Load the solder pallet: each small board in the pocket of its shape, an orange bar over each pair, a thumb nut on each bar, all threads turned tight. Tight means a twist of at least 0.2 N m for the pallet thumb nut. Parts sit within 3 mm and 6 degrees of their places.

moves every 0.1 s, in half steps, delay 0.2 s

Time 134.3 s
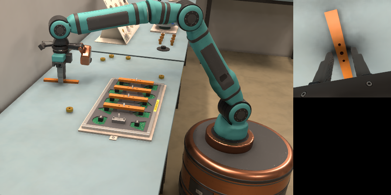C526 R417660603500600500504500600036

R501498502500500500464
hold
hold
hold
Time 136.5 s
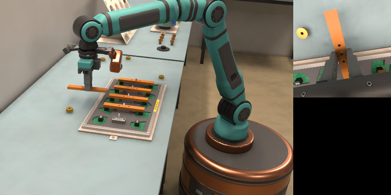C526 R455646553500600501511499599019

R583482391498504501500
R583480391497504499500
R582482394499504498500
R578488400499504498500
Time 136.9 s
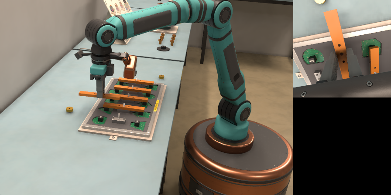C526 R470643533500600501514500599019

R570496411500504500500
R553504433
R537510457498502501500
R520510479
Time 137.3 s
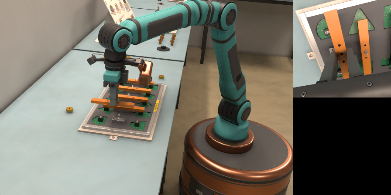C526 R482642517500600501517499599019

hold
R504500499
hold
hold
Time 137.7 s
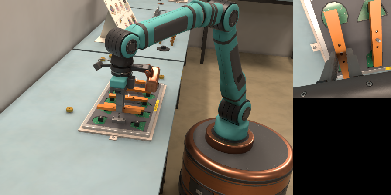C526 R484644514500600500517500599019

R503502501
R503506501
R503510501
R503512501
R503514501
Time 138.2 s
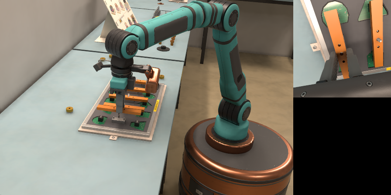C526 R484645514500600500517500599019

R503516501
R503518501
R503518501
R503518501
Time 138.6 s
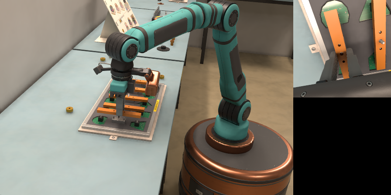C526 R484648514500600500517500599019

R503514501
R503510501
R503508501
hold
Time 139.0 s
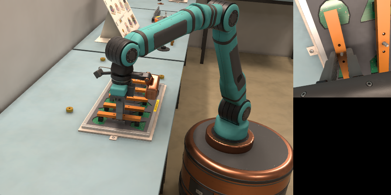C526 R485652514500600500517500599019

R501502502500500500517
hold
hold
hold
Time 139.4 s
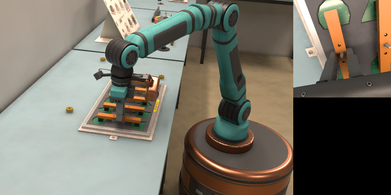C526 R484653514500600500517500599029

R503492503
R503480503
R498464505
R470458516
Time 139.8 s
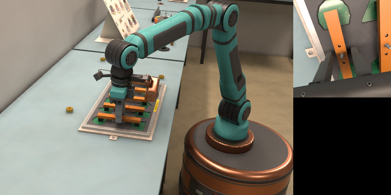C526 R484653514500600500517500599036

R438460534500500500504
R407478548
R390494559
R385504562
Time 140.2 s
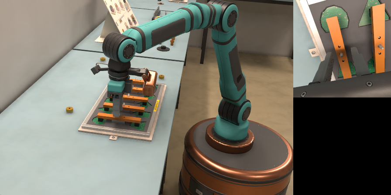C526 R476647518500600500517500599040

R383510562
R384510564
R383512562
R390516559
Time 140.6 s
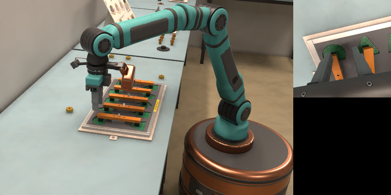C526 R459648527501600500517500599040

R404520551
R430524539
R457522526
R479516513
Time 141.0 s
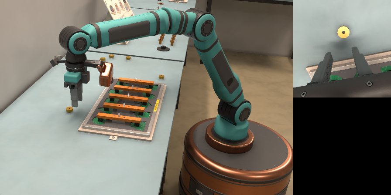C526 R441651536501600500517500599040

R494506507
hold
hold
hold
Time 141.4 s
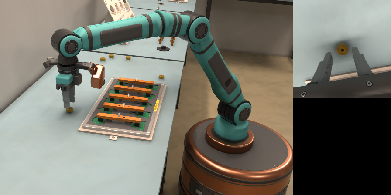C526 R437654538500600500517500599040

hold
R501506502
R501514502
R501522502
R503522501
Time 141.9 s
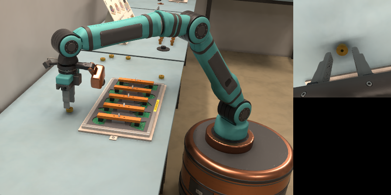C526 R437655538500600500517500599040

R503518501
R503514501
R503508501
R503504501
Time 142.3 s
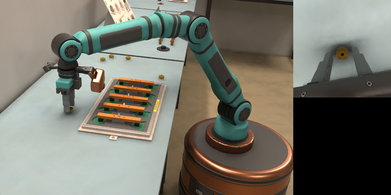C526 R437659538500600500517500599040

hold
hold
R501498502500498500460
hold
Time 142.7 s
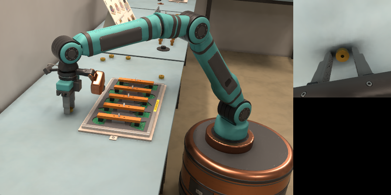C526 R437660538500600500517500599040

hold
hold
R503492503
R505480502
R512464502498498501500
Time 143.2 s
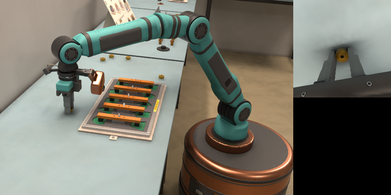C526 R437660538500600500516500599024

R536448498498490501500
R563438496500480500500
R594440492500468500500
R615450490500460500500
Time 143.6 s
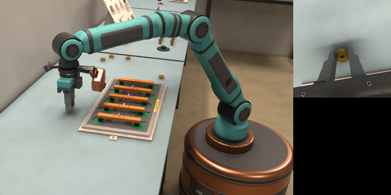C526 R441654538500600500512500599024

R624460491500454500500
R628466492500452500500
R628466492500452500500
R628468492499452498500
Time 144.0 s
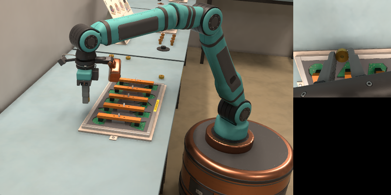C526 R458647536500600500491500600024

R622474492499452498500
R607482493499454498500
R580496496500462500500
R555506497500474500500
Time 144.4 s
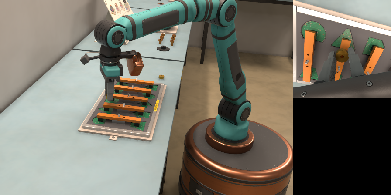C526 R478643535500600500464500593024

R530508499500484500500
hold
hold
hold
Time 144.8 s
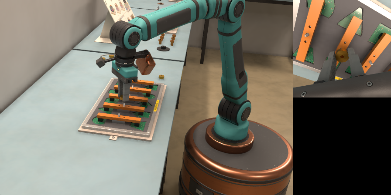C526 R487644534500600500450500587024

hold
R501502502
R501506502
R501512502
R503512501
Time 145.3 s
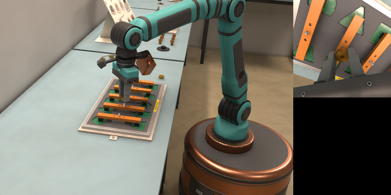C526 R487645534500600500449500586024

R503512501
R503510501
R501510502
R501508502
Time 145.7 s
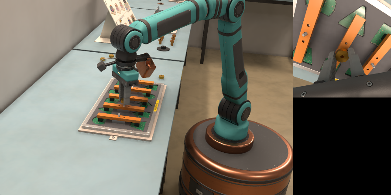C526 R487647534500600500449500586024

R501508502
R503504501500508500500
R503502501500546500500
R503500501500592500500
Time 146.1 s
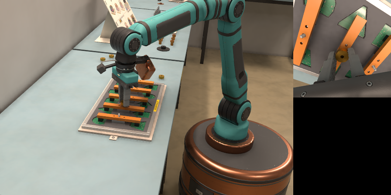C526 R487649534500600500451500587024

R503500501500626500500
R503500501500640500500
R503500501500644500500
R503500501500646500500
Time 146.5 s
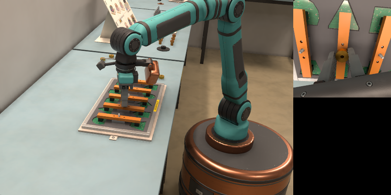C526 R487649534500600500507500600024

R503500501500646500500
R503500501500646500500
R503500501500646500500
R503500501500646500500
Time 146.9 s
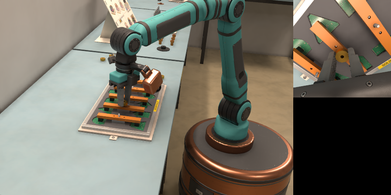C526 R487649534500600500578500562024

R503500501500646500500
R503500501500646500500
R502500499500646500500
R502500499500646500500
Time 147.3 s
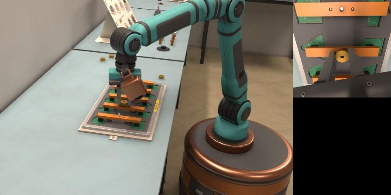C526 R487649534500600500599500484024

R502500499500646500500
R502500499501646502500
R500500500501646502500
R500500500501646502500
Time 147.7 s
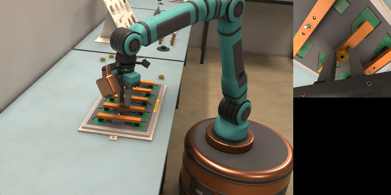C526 R487649534500600500546500411024

R500500500501646502500
R501500502501646502500
R501500502501644502500
R501500502500646500500
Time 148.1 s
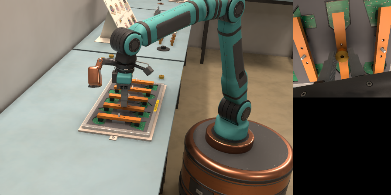C526 R487649534500600500475500403024

R501500502500646500500
R501500502502646499500
R501500502502646499500
R501500502502646499500
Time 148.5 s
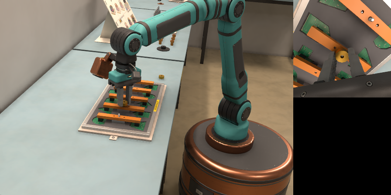C526 R487649534500600500407500462024

R501500502502646499500
R501500502502640499500
R501500502500608500500
R503500501500568500512
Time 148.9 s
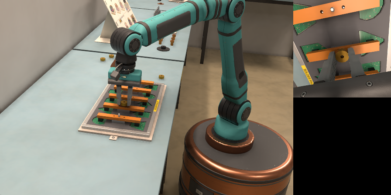C526 R487649534500600500409500541024

R503500501500534500500
hold
hold
R503496503500494500500
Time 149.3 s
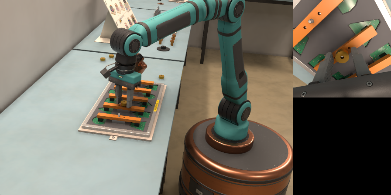C526 R487650534500600500420500560036

R501496502500456500500
R501498502500414500500
R501498502500382500500
R503498501500370500500
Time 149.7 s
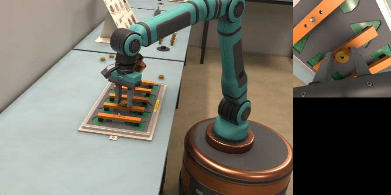C526 R487650534500600500406500535036

R503496503500366500500
R503496501500364500500
R503496501500364500500
R503496501498364501500
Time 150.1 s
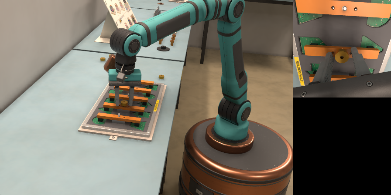C526 R487650534500600500405500469036

R503496501498364501500
R501496504498364501500
R501496504500364500500
R501496502500364500500
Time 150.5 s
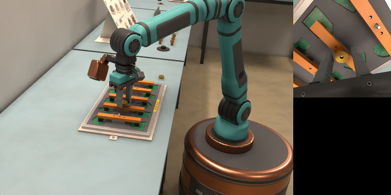C526 R487649534500600500454500411036

R503496501500364500500
R503496501498364501500
R503496501498364501500
R503496501498366501500
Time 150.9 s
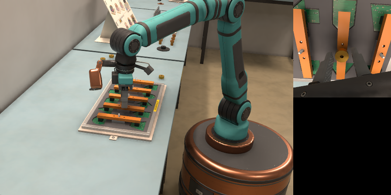C526 R487649534500600500539500408036

R501498502500366500500
R501498502500364500500
R501498502499364498500
R503496501499364498500
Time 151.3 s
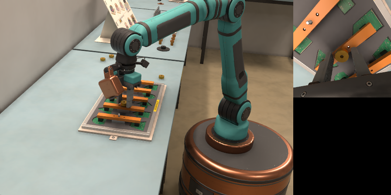C526 R487649534500600500593500462036

R503496503500364500500
R503496503500364500500
R503496501500364500500
R501496502500366500500
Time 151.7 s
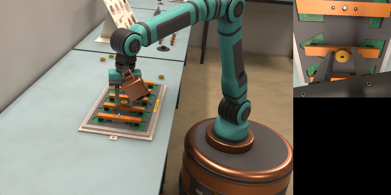C526 R487649534500600500596500529036

R501498502500366500500
R501498502500364500500
R503498501500364500500
R503496501500364500500
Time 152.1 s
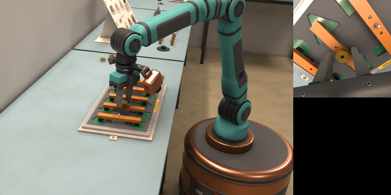C526 R487649534500600500548500588036

R503496501500364500500
R503496501502372499500
R501496502502408499500
R503498501500450500500
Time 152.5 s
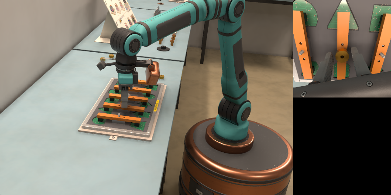C526 R487649534500600500472500596036

hold
hold
hold
R501496502
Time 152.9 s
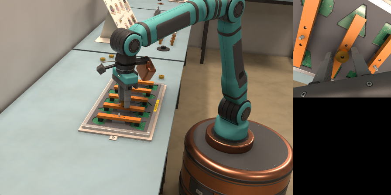C526 R487649534500600500452500588036

R501496502500500500464
hold
hold
hold
R503496501501524502500
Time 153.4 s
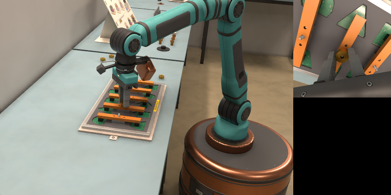C526 R487649534500600500452500588024

R503498501501568502500
R503498501500610500500
R503498501500634500500
R503498501500642500500
